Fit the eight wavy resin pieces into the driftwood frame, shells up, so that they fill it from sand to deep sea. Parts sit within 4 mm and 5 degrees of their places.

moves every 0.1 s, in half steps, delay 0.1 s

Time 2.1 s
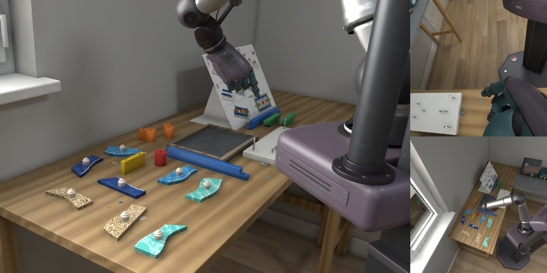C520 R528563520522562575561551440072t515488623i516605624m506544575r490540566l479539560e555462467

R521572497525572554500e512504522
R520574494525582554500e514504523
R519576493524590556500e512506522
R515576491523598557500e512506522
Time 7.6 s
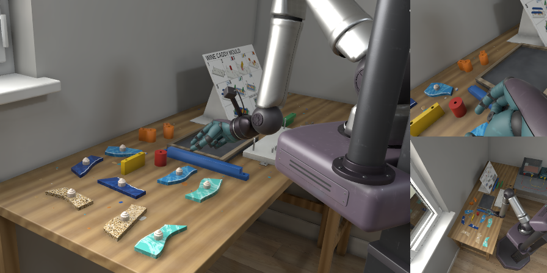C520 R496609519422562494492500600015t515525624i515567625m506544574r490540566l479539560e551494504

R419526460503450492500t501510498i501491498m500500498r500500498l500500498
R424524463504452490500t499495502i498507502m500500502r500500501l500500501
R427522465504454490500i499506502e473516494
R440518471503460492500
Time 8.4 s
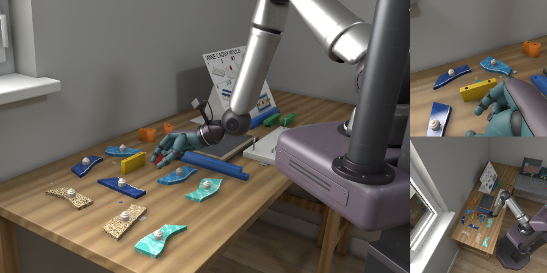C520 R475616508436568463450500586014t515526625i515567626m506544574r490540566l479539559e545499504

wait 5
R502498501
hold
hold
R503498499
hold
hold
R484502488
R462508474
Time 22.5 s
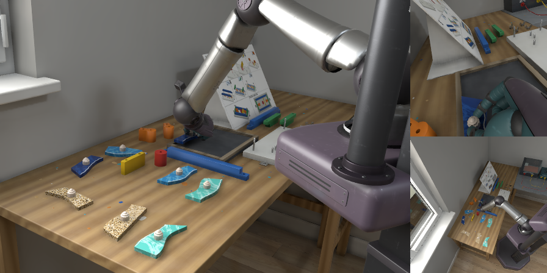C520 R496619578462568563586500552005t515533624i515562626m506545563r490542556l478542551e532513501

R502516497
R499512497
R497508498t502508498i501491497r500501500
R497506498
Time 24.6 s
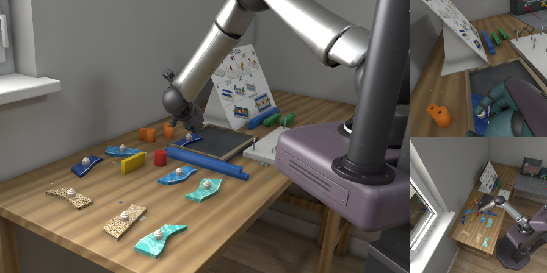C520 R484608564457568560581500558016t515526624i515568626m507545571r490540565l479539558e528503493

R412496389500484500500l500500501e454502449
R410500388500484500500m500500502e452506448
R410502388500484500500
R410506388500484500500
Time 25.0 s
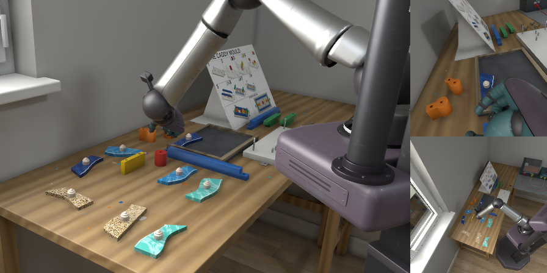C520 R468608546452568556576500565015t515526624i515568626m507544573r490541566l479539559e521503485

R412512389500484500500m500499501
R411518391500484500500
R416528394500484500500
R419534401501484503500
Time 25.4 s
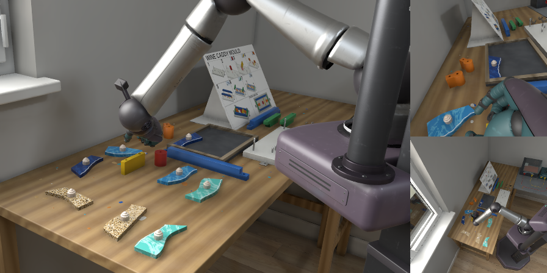C520 R453610528448568551570499572015t515526624i515568626m507543574r490541566l479539559e514508477

R433536415501486503500
R448530433501490503500
R468520458500494500500
R485510479500496500500
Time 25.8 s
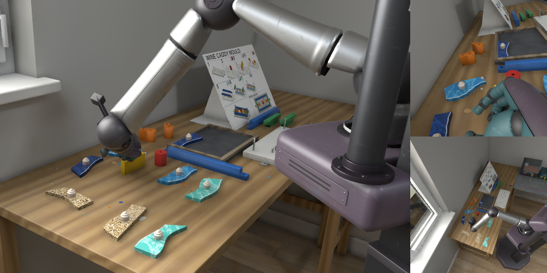C520 R442616514444568548565500576015t515526624i515568626m507543574r490541566l479539559e508515471

hold
hold
hold
R486500510
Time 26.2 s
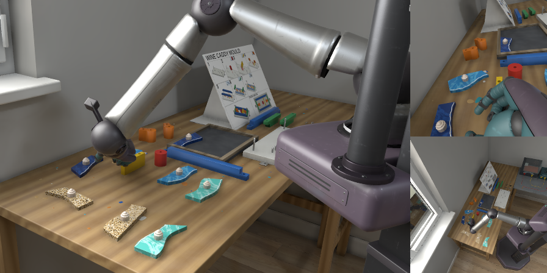C520 R440617513443568547564500577015t515526624i515568626m507543574r490541566l479539559e508515471

R469506523
R446512539
R434518551
R435522549
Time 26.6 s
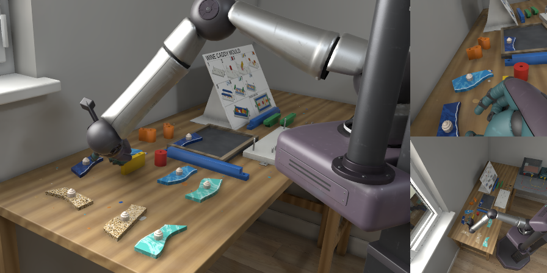C520 R435618517444568547564500577015t515526624i515568626m507543574r490541566l479539559e506522472

R444526543
R463528528
R478528517
R491520506
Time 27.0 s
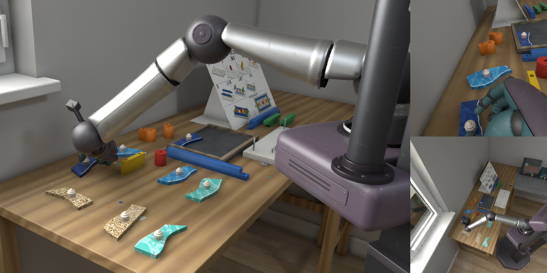C520 R426623524444568547564500577015t515526624i515568626m507543574r490541566l479539559e505533472

hold
hold
R503498499
hold
hold
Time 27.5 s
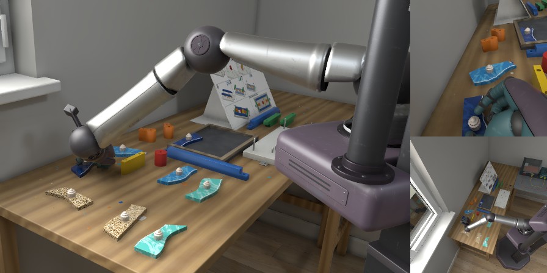C520 R425625524443568547564500577015t515526624i515568626m507543574r490541566l479539559e505535471

R503500499t500504500i500494499
hold
Rt500504500i500494500
Rt500504500i500496500
Ri500496500
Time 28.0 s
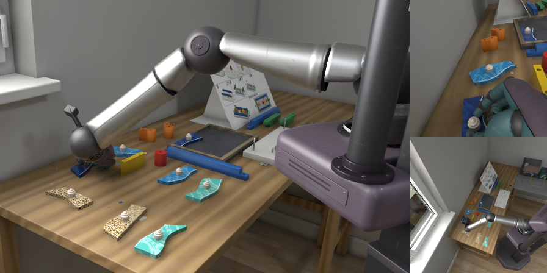C520 R425625524443568547564500577008t515530624i515562626m507543574r490541566l479539559e505535471

Rt500501500i500499500
Rt500503499i501495499
R503494499t500507498i501491497m500500497r500500497l500500498
R503474499l501500497
R503444502t501509498i502491498m500500497r500500497
R512410510500502500500i501492498m500500497r500500497l501501497
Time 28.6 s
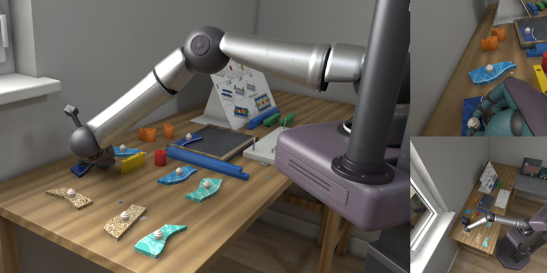C520 R425624524443568547564500577006t515531624i516560625m507543572r490541563l479539557e505533472

R529392521500504500500m500500497r500500497
R553396543500506500500m500500497r500500497l500500498
R578414564500508500500m500500497r500500497l500500498e543404537
R595446582500508500500
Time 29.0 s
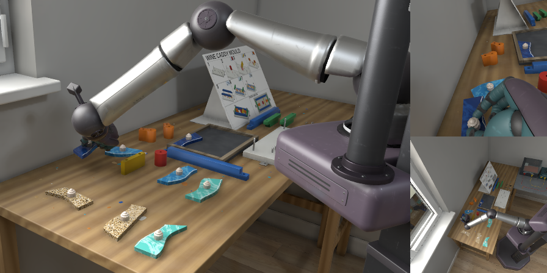C520 R430608528444568548565500576006t515531624i516560626m507544568r490541560l479540554e510517477

R604470590500508500500m500500497r500501497l500501498
R609488593500506500500
R611494594500506500500m500500497l500501498
R612498593500506500500m500501498r499501499
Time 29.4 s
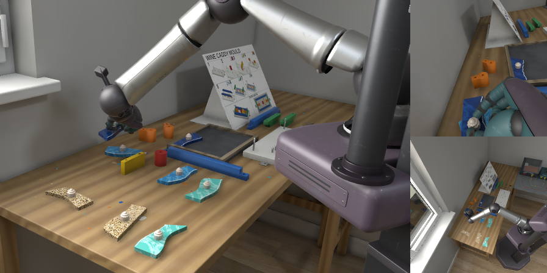C520 R446603543446568550568500573006t515531624i516560626m507544565r490541557l479541552e518507484

R612498593500508500500
R612498593500508500500
R611498594500508500500
R611496594500508500500
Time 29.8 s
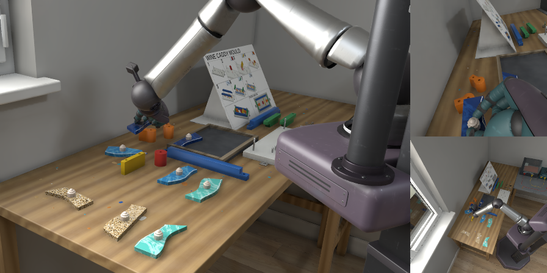C520 R464603558448568552571500570006t515531624i516560626m507545563r490542557l478541551e527503491

R611496594500506500500
R612498593500506500500
R611498594500506500500
R611498594500508500500
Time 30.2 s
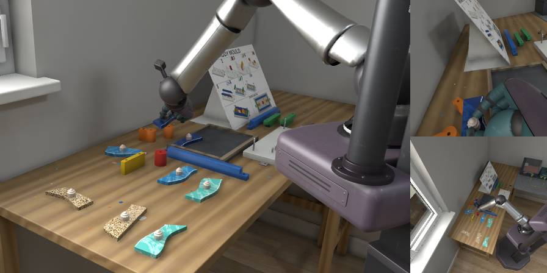C520 R481603574450568554573500568006t515531624i516560626m507545563r490542557l478541551e535501498

R611498594500508500500
R611502594500508500500
R608512591500506500500
R599536582500506500500
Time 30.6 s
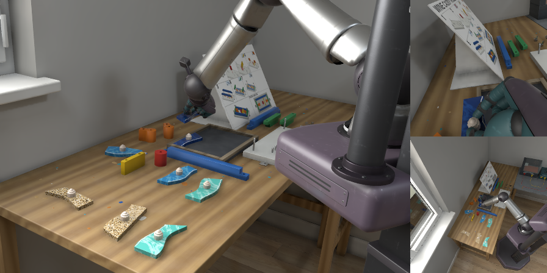C520 R499603589453568556576500565006t515531624i516560626m507545563r490542557l478541551e543501504

R582558569500506500500
R555574544e503566533
R531570522500504500500
R513548506
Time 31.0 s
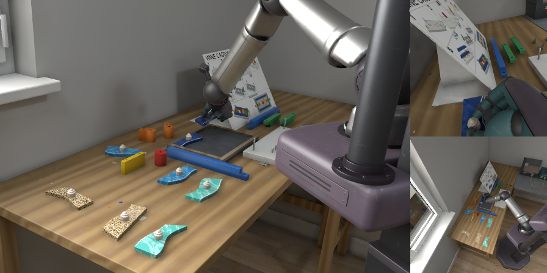C520 R512612600454568557578500563006t515531624i516560626m507545563r490542557l478541551e546510510

R506524499
R503506499
hold
hold
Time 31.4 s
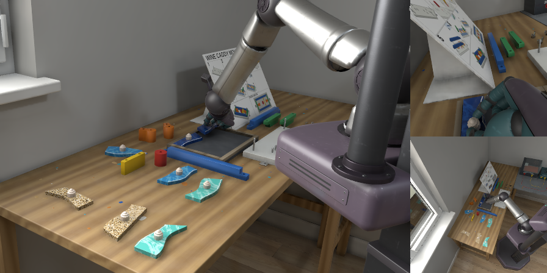C520 R512617601455568558579500562006t515531624i516560626m507545563r490542556l478541551e545513510

hold
R501502498
R501506498502498501500
R501512498
R501514498
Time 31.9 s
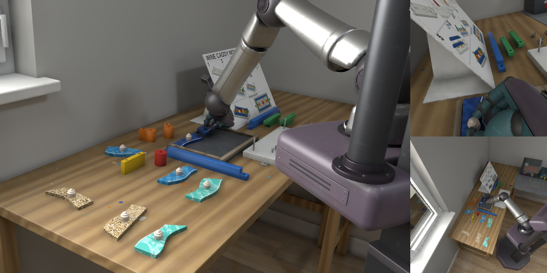C520 R512618601454568558578500562006t515531624i516560626m507545563r490542556l478541551e545514511

R501516498
R501516498
R499514502
R497510505
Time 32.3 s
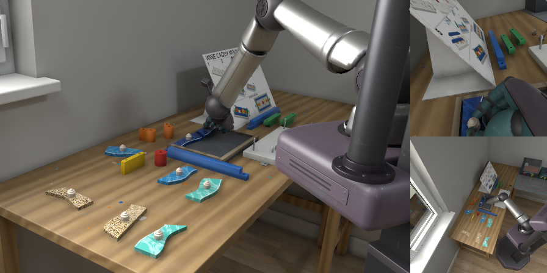C520 R512621601454568558578500563006t515531624i516560626m507545563r490542556l478541551e545516511

R494504506
R495502504
hold
R500500500
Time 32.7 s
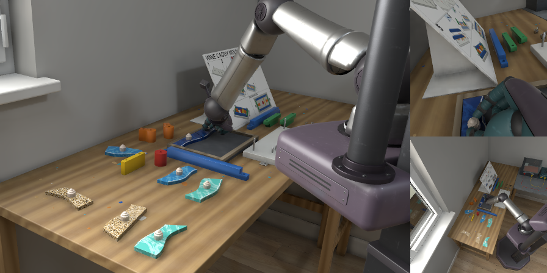C520 R511622602454568558578500563006t515531624i516560626m507545563r490542557l478541551e544518511

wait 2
Rt502507498i501494498m500500499r500501499l500501500
Rt500502499i500498499m500500499l500501500
R499494497t500499500i500501500m500500501r500499500l500499500
R498486496t500497500i500503500m500500501r500499500l500499500
R499464494t500495500i500505500
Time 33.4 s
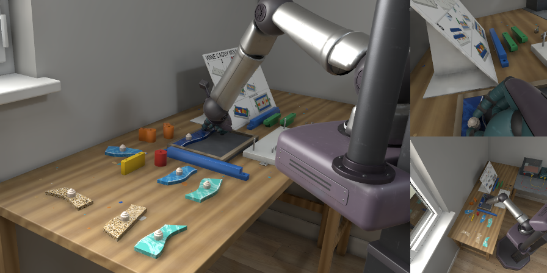C520 R511622602454568558578500563008t515530624i515562626m507545563r490542556l478541551e544517511

R500442488t500494500i499507500m500500502r500498503l501499503
R500424460500498500500t500497500i499505500m500497505r500499506
R499422423i500502500m499499507r500499505l501499506
R497438386500496500500m499500504
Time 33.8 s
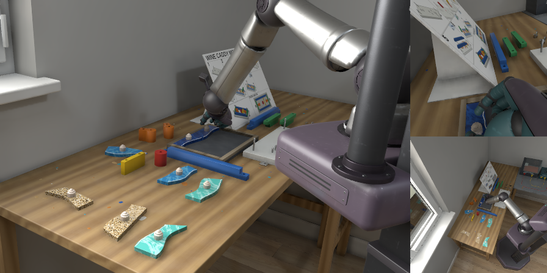C520 R510613598454568557578500563016t515525624i515568626m507543567r490540560l478540554e545507508

R498460366500496500500m500500502r500500502l500500504
R497482356500494500500m500500502r500500502
R495492352r500500502l500500502
R496498350500494500500m500501503r500500502
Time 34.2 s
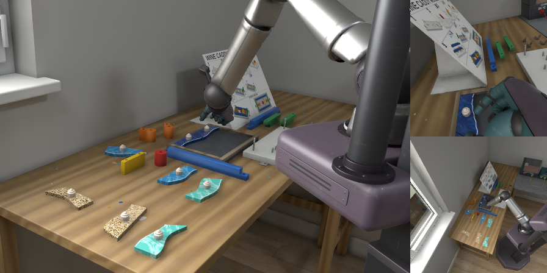C520 R509607577452568556576499565015t515525624i515568626m506543571r490540563l478540558e543495501

R496498350m500500502r500500502
R496500350500494500500m500500502r500500502
R497500353
R498504351500494500500
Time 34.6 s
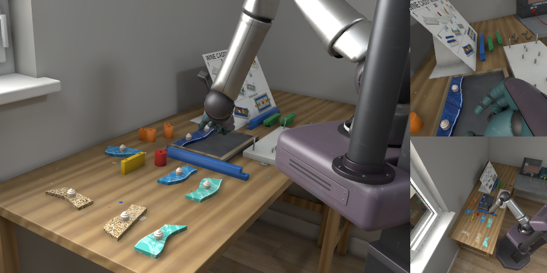C520 R508606553451568555574499567015t515525624i515568626m507543573r490540566l478539559e539491494

R497508353
R497516353499494502500
R497524356
R498534359500496500500
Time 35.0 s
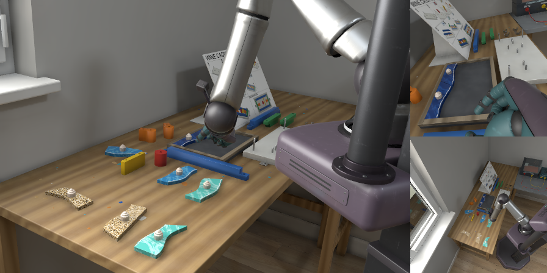C520 R507608529449568554572500569015t515525624i515568626m506543574r490540566l478539559e532491488

R498540366500496500500
R498538385500496500500
R499532409500496500500
R501520443
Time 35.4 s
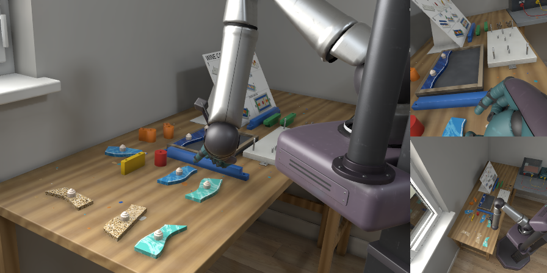C520 R506614508448567552571500571015t515525624i515568626m506543574r490540566l478539559e522499483

hold
hold
hold
hold
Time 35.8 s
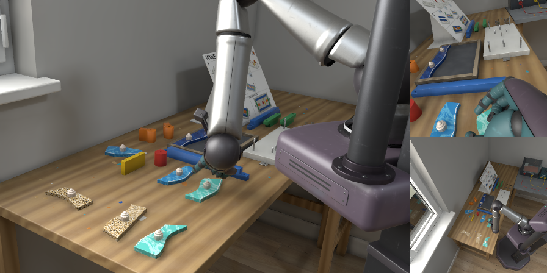C520 R506616503448567552570499571015t515525624i515568626m506543574r490540566l478539559e520501482

R488504511
R471508527
R449514546
R437520557
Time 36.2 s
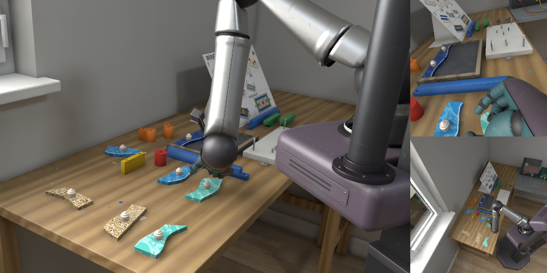C520 R502618506448568552570500571015t515525624i515568626m506543574r490540566l478539559e520502483

R439524558
R448528548
R465530532
R478530519
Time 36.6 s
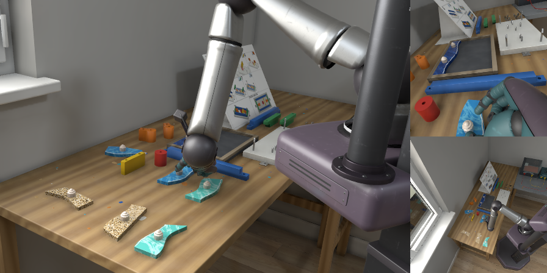C520 R492622515448568552570499571015t515525624i515568626m506543574r490540566l478539559e519506485

R492520509
R498512503
hold
hold
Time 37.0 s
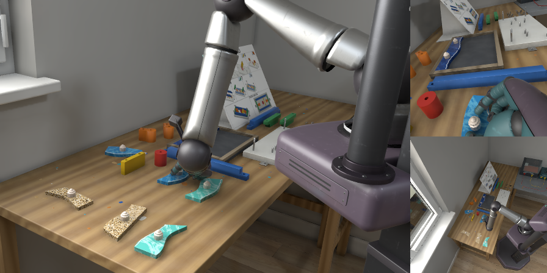C520 R491625516448568552570500571015t515525624i515568626m506543574r490540566l478539559e518509485

hold
Rt500505500i500494500
R503500499
Ri500494500
Rt500504500i500494500
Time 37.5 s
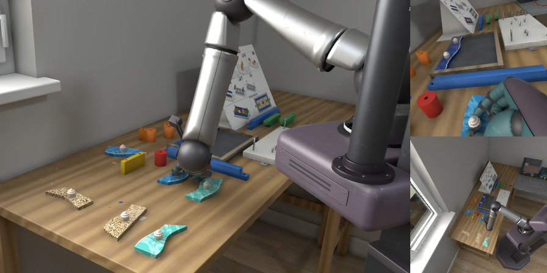C520 R491625516448568552570500571008t515530624i515563626m506543574r490540566l478539559e518509485

Ri501494500
R501500498t500499500i500497499
Rt500504499i501494498r500500499
R501496498t500509497i501491496m500500497r500500497l501500497
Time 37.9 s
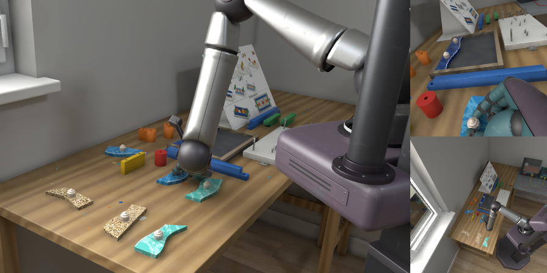C520 R491625516448568552570500571007t515529624i515560626m506543574r490540566l478539559e518509485

R503472499i501492497
R503444502t500510498i501491498m500500497r500500497
R510410518500498500500t501508498i501493498m500500497r500500497l501500498
R517394540500494500500t501505499i501495499m500500497l500500498
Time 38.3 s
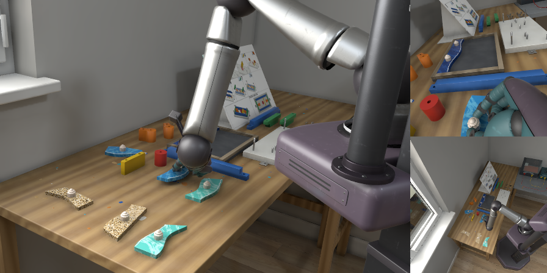C520 R491619517448568552570500571006t515531624i516560626m507543570r490540562l479540556e521503485

R529402573500492500500i501494498m500500497r500501497l500500498
R540424601500492500500t501507498i501493498m500500497l500501498
R547454623500492500500t501508498r500501498
R553476633500492500500t501509498i501492498m500501498r500501498l500501498
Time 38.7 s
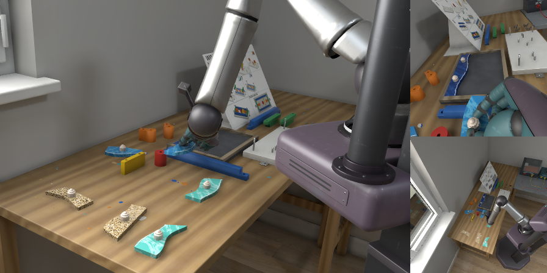C520 R496605531446568549567500574006t515530624i516560626m507544567r490541559l479540554e533489488

R555490637500492500500m500501498
R555496637500492500500i501491497m500501497r500501498l500501498
R555496637500492500500
R555498637500492500500
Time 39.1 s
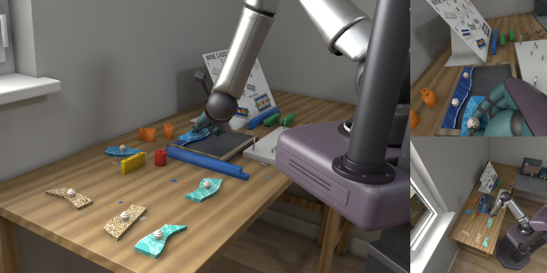C520 R504604553443568547563500577007t515531624i516559626m507545564r490542557l478541552e543489495

R554498639502492501500r499501499
R555498637502492501500
R555500637500492500500
R554508634500492500500
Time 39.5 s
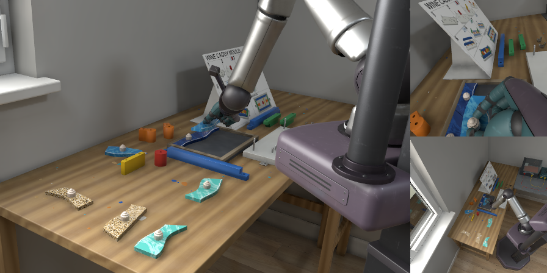C520 R513605575441568544560500580007t515531624i516559626m507545563r490542556l478542551e552492503

R550528627500492500500
R544552609
R531566574500496500500
R518568538
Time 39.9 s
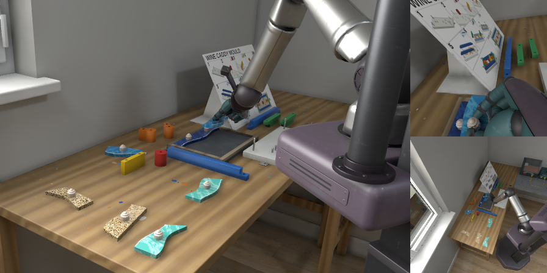C520 R520611594440568542557500582007t515531624i516559626m507545563r490542556l478542551e559502512

R507548512501498503500t502509498m500500499r500501499
R502526501
Rt502507498i501495498m499500500r500501500
R501502498500500500500t501505499i500496499m500500502r500499502l501499501
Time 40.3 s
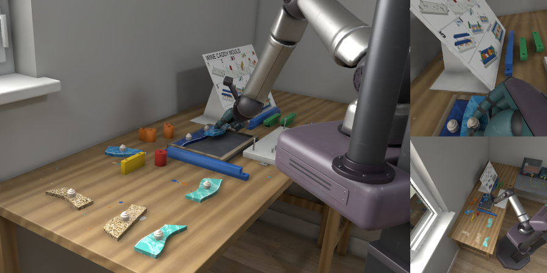C520 R521617596439568541556500583007t515530624i516560625m507545563r490543556l478542551e561508515

Rm500499504r500499503l501499502
Rr500499503l501499503
R501500498i501495499m500500503
R501502498500496500500
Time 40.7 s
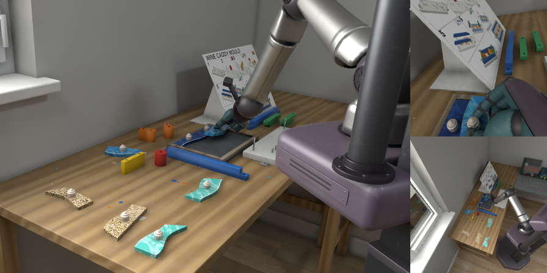C520 R521618596439568541556500583007t516531624i515561626m507544566r490542559l479540554e561508515

R501508498
R501514498500496500500
R501516498
R501516498
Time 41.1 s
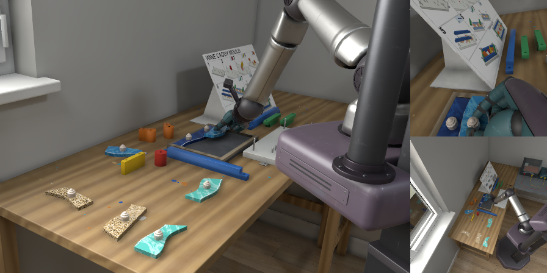C520 R521620596438568540554500584007t516531624i516561626m507544567r490542560l479540554e562509516

R501514498
R499512502
R500508504t500506498i500493498
R500504504t500507498i501492498m500500499
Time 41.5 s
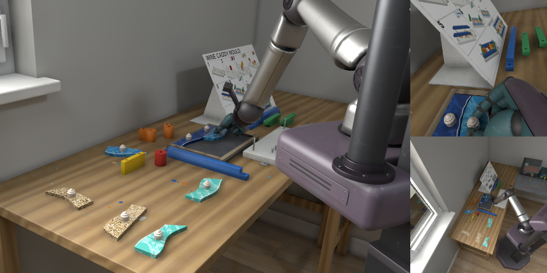C520 R520622596438568540554500584007t516531624i516560626m507544567r490542560l479540554e561512517

R501502503r500500499l500500499
Rt501509497i501492497m500500498r500500498l500501498
Ri501492497m500500497r500501497
Rl500501498
Rt501509498r500501498
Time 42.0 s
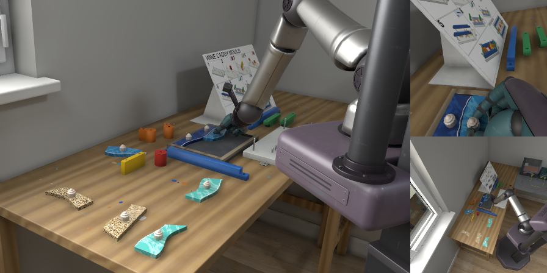C520 R520622597438568540554500584006t516530624i516559625m507544565r490542557l478541552e561512517

hold
Rt500507499i501494499
Rt500502499i500498499
R499498497t500499500i500501500r500500501
R498496496t500497500i500503500
R497488493t500495500i500505500
R497468493
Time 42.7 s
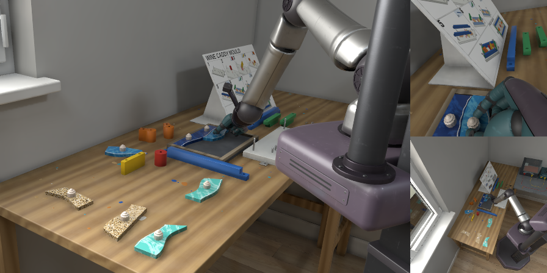C520 R520622597438568540554500584010t515528624i516562626m507544564r490543557l478542551e561512517

R495446490t500499500
R478432472500498500500i500503500m500499504r500498503l500499501
R458430447t500501500m500500504r500499503l501498505
R435448423m500500504r500497504l500499504
